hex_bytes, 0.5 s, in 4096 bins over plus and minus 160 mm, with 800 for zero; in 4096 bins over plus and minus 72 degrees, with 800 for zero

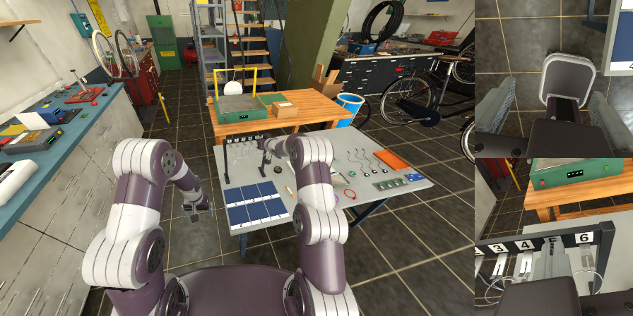R 120 532 711, -30 40 87, 95 4 31, 3. L -172 687 351, 0 100 0, 100 0 2, 94. Base. Camera 858, 0 69 73, 100 0 0

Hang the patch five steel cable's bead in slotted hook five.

7EB7FF780800800800D39800800800800800800000800800800
